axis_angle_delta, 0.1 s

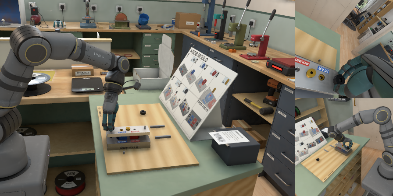R 398 30 940, 1 0 -100, -47 -88 0, 20, tips 11 22 104, 20 55 105, 5 55 105. Base. Camera 305 -785 1398, 24 89 -39, 97 -23 5

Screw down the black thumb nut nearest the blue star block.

position: 0.1 0.1 0.0; rotation: 0.05 0.02 1.00 13.5; gripper: 1.8; thumb: -0.1 0.0 0.0; index: 0.0 0.1 0.0; middle: 0.0 0.1 0.0
base: 0.0 0.0 0.0
